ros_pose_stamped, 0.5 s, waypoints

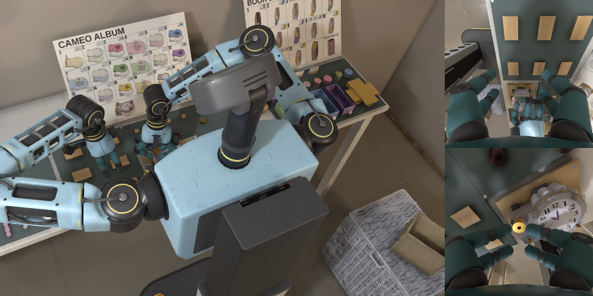R 366 40 55, -12 6 -99, -44 -90 0, 17, tips 19 -17 109, 19 17 109, -19 16 109, -19 -16 109. L 349 188 140, 0 -18 -98, 100 -1 0, 70, tips 19 43 131, 19 -43 131, -19 -43 131, -19 43 131. Base. Camera -371 351 1204, 48 -36 -80, -46 -88 12
right_pose: {position: {x: 0.3656, y: 0.0400, z: 0.0550}, orientation: {x: -0.972, y: 0.223, z: 0.067, w: 0.014}}
right_gripper: {position: 0.0174}
right_thumb: {thumb_x: 0.0186, thumb_y: -0.0168, thumb_z: 0.1091}
right_index: {index_x: 0.0186, index_y: 0.0168, index_z: 0.1092}
right_middle: {middle_x: -0.0186, middle_y: 0.0164, middle_z: 0.1088}
right_ring: {ring_x: -0.0186, ring_y: -0.0162, ring_z: 0.1091}
left_pose: {position: {x: 0.3493, y: 0.1880, z: 0.1399}, orientation: {x: 0.708, y: 0.701, z: -0.062, w: 0.062}}
left_gripper: {position: 0.0698}
left_thumb: {thumb_x: 0.0185, thumb_y: 0.0430, thumb_z: 0.1313}
left_index: {index_x: 0.0186, index_y: -0.0430, index_z: 0.1313}
left_middle: {middle_x: -0.0186, middle_y: -0.0428, middle_z: 0.1313}
left_ring: {ring_x: -0.0186, ring_y: 0.0427, ring_z: 0.1313}
base: {forward: 0.0000, left: 0.0000, turn_left: 0.000}

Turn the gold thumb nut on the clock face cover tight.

right_pose: {position: {x: 0.3704, y: 0.0169, z: 0.0541}, orientation: {x: -0.900, y: -0.430, z: 0.062, w: -0.031}}
right_gripper: {position: 0.0172}
right_index: {index_x: 0.0186, index_y: 0.0166, index_z: 0.1092}
right_middle: {middle_x: -0.0186, middle_y: 0.0159, middle_z: 0.1090}
right_ring: {ring_x: -0.0186, ring_y: -0.0160, ring_z: 0.1092}
left_pose: {position: {x: 0.3492, y: 0.1881, z: 0.1397}, orientation: {x: 0.708, y: 0.701, z: -0.062, w: 0.062}}
left_gripper: {position: 0.0697}
left_thumb: {thumb_x: 0.0185, thumb_y: 0.0428, thumb_z: 0.1313}
left_index: {index_x: 0.0186, index_y: -0.0434, index_z: 0.1317}
left_middle: {middle_x: -0.0186, middle_y: -0.0431, middle_z: 0.1312}
left_ring: {ring_x: -0.0186, ring_y: 0.0426, ring_z: 0.1313}
base: {forward: -0.0001, left: 0.0000, turn_left: 0.000}
